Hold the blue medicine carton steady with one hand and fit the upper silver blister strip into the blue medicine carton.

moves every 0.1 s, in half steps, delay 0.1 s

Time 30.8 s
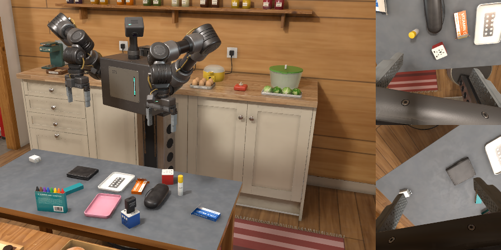C521 R377636656500600500582500442110e347556713 L475642597500600500418500558110e518560641

hold
B500500502
B500500506
B500500512
B500500519
B500500526
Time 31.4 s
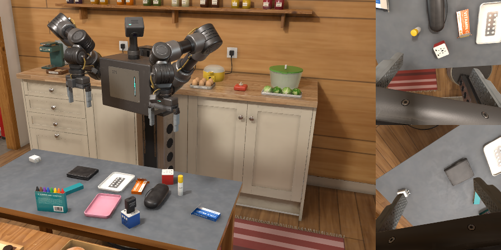C521 R380636654500600500583500445110e348556710 L479642598500600500417500555110e522560644

L504500501 B500500532
B500500537
R502500501 B500500543
B500500549
B500500554
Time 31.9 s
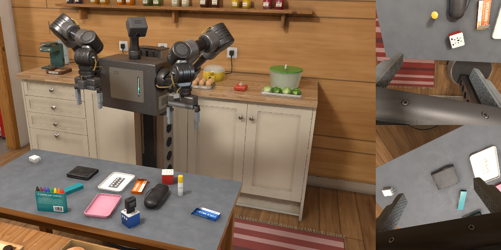C521 R395636647500600500590500457110e356556698 L501642606500600500410500543110e537560657

B500500559
L502500501 B500500563
B500500567
R500498500 B500500572
R502498501 B500500575
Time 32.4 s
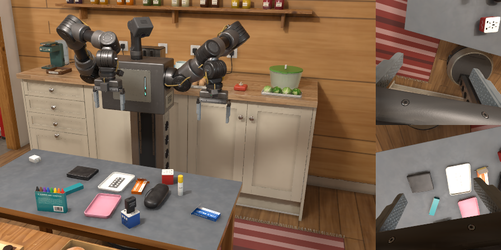C521 R421636641500600500598500479110e371556681 L534642626500600500402500521110e556560684

L501498503 B500500578
B500500581
R500500500 B500500584
B500500587
B500500588
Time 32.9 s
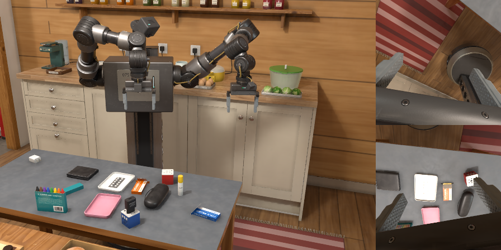C521 R451636641500600500600500506110e390556668 L564642656500600500400500494110e569560714

B500500588
B500500588
B500500589
B500500589
B500500588
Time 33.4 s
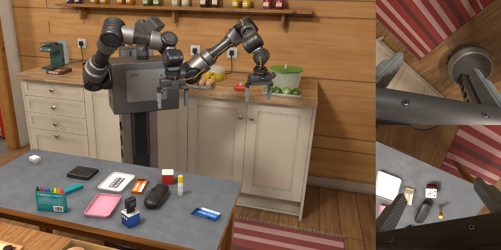C521 R490636653500600500591500540110e426556657 L590642708500600500409500460110e575560768

B500500586
B500500585
B500500583
B500500582
B500500577
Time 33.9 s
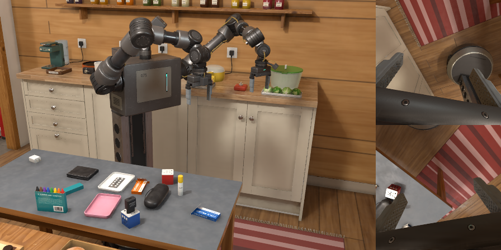C521 R518636675500600500575500566110e456556659 L597642757500600500425500434110e564560809

B500500573
B500500569
B500500566
R498500499 B500500561
B500500556
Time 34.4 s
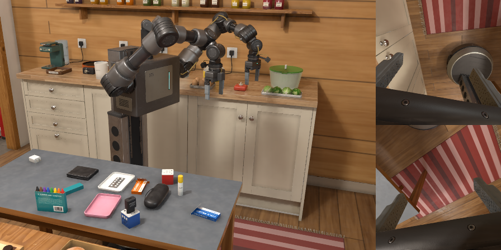C521 R535636698500600500556500583110e478556667 L591642797500600500444500417110e546560839

L501500498 B500500551
B500500546
R499500497 B500500540
L499498497 B500500535
B500500528
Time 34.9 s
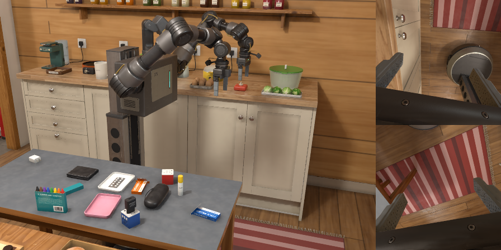C521 R542636713500600500543500590110e490556674 L583642819500600500457500410110e534560853

L499500497 B500500522
R499500497 B500500516
L501500496 B500500510
B501500503
B506500498
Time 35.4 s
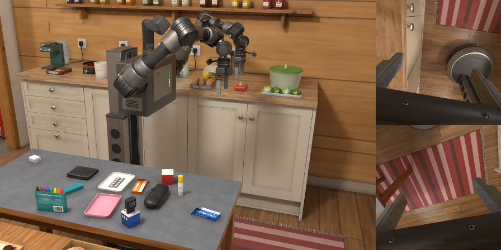C521 R544636720500600500538500593110e496556678 L579642828500600500462500407110e526560860

B515500495
B526500492
R506502496 B535500489
B544499486
B551499484
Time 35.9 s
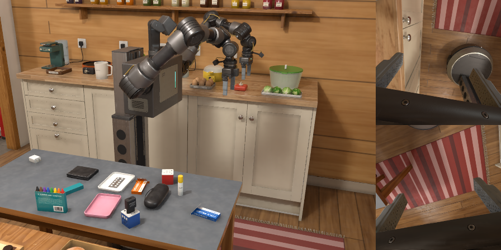C521 R556636711500600500540500591110e507556670 L595642818500600500460500409110e543560852

B559499482
B564499482
B567499480
R503502497 L503500497 B570499479
B572498478
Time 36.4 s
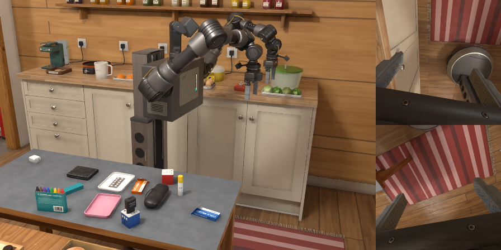C521 R584636689500600500547500588110e531556652 L629642793500600500453500412110e580560831

B572498478
B571498479
B568499481
B563499483
R512508492 B556499484
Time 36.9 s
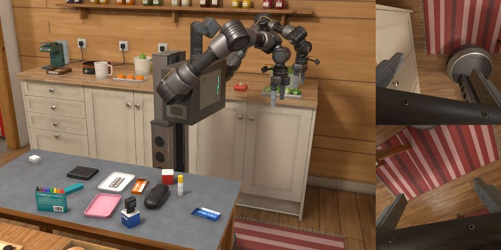C521 R609636666500600499553501585110e553558634 L661642767500600500447500415110e614560806

B549499485
L484490502 B542499484
B533499489
B523500495
B513500498
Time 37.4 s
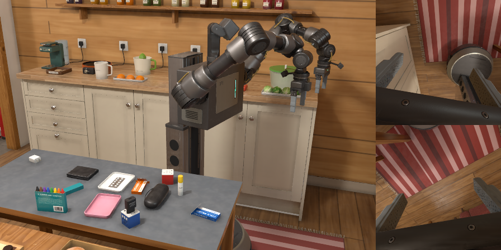C521 R625636647500600500557500582110e571558617 L683642745500600500443500418110e641560785

B504500498
B500500492
B499500483
B499500472
L510506491 B500500463
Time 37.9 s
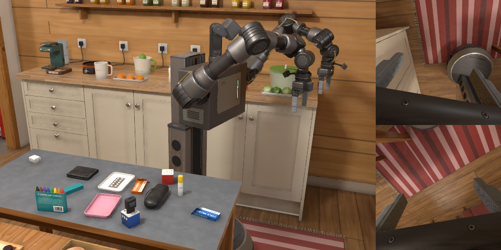C521 R623635643500600500560500580110e568558615 L685641739500600500440500420110e645560779

R505504493 B500500455
B500500448
B499500441
L501500496 B500500434
B500500428
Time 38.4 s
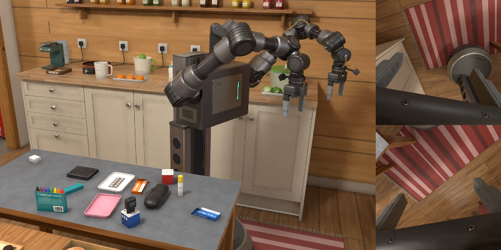C521 R609636625500600500575500566110e549558609 L688641707500600500425500434110e658560755

B500500422
B500500420
L500500496 B500500417
R501502498500500500500 B500500415
B500500414
